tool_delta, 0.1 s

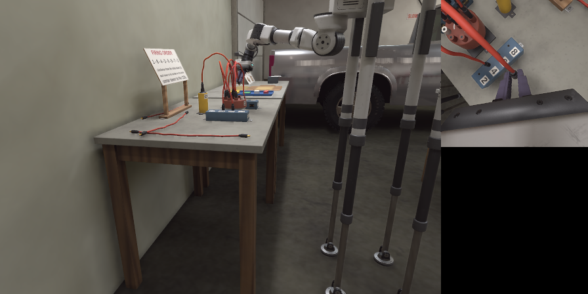R 112 144 1770, -37 86 -36, -69 0 72, 14. Base. Camera 1102, -1 31 95, 100 3 0

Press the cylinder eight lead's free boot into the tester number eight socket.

R535495549512511481486 B500500500
